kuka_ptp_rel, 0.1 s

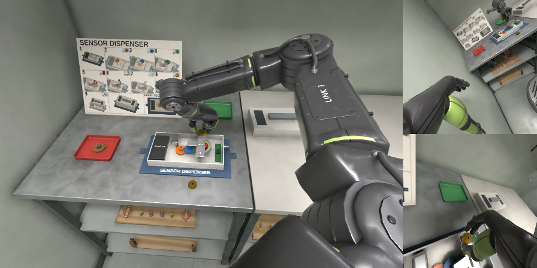R joints 101 46 -117 100 72 -99 142, 478 -332 876, 1 1 -100, 3 -100 -1, 26, tips 15 26 124, 24 66 126, 6 67 125, -10 43 56, -22 42 51. L joints -18 68 70 122 106 -107 -8, 268 415 1075, 0 0 -100, -85 53 0, 96, tips 15 12 123, 21 -106 124, 4 -106 125, -13 -107 122, -28 -104 102. Torso joints 375. Base. Head -36 45. Camera 87 -46 1346, 57 -42 -71, -59 -81 0

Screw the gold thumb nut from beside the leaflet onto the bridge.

R: PTP_REL {A1 1.00, A2 3.12, A3 -1.08, A4 3.71, A5 -4.97, A6 4.44, A7 -8.69}
R: GRIP(29.1)
R: SET_index({index_x 0.0, index_y 1.4, index_z -0.1})
R: SET_ring({ring_x -0.2, ring_y -0.4, ring_z 3.7})
R: SET_little({little_x -0.6, little_y -0.6, little_z 2.7})
